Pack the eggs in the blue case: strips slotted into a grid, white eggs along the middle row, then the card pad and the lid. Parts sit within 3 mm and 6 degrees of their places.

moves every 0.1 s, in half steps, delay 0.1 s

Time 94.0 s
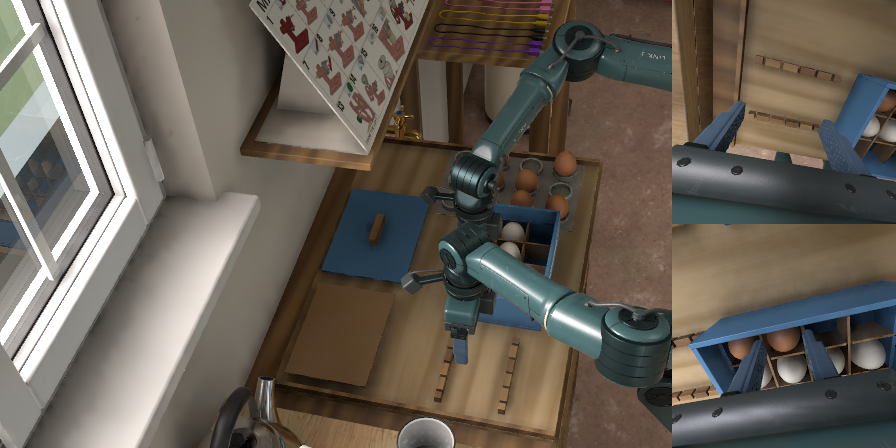C545 R525831546501600499529501596043e574760600 L515820493500600500528500596086e564754437

R508446541e520464534
R519482580502500499510
R524500599
R525502601
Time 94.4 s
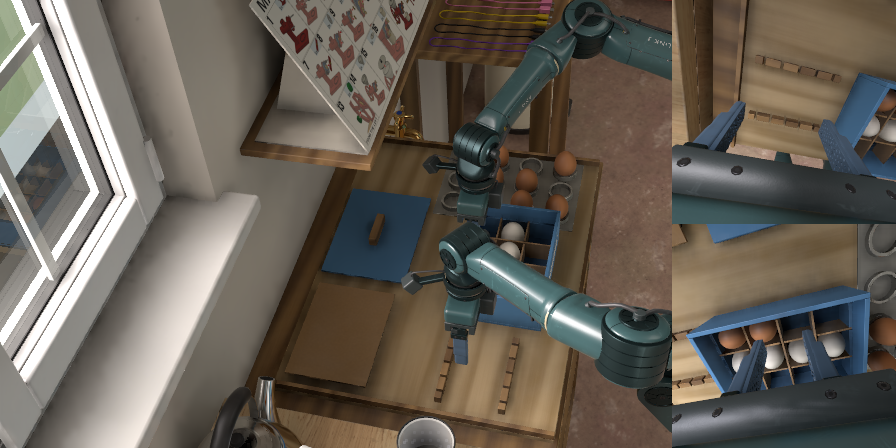C545 R528824559501600500529500596043e580755611 L515820493500600500528500596086e564755437

R523500600
R522500598
R524500599
R524500599e555500559
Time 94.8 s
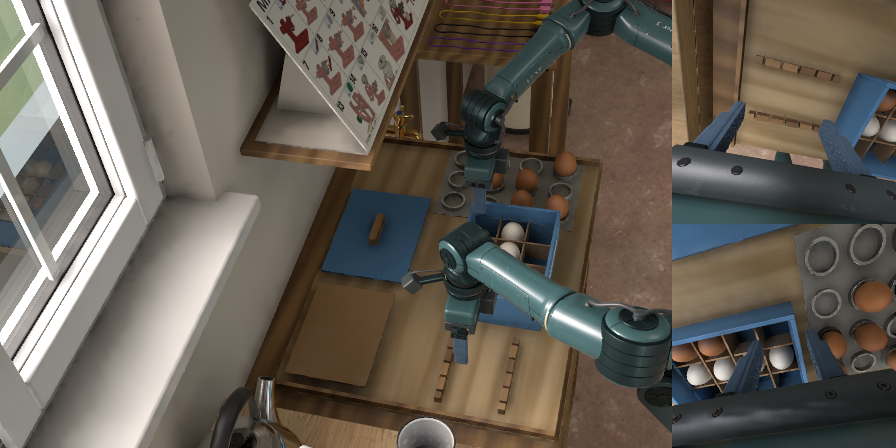C545 R532824581500600500529500596053e591756626 L515820493500600500528500596086e564755437

R523500600e555500553
R522502598
R522516589
R518530576
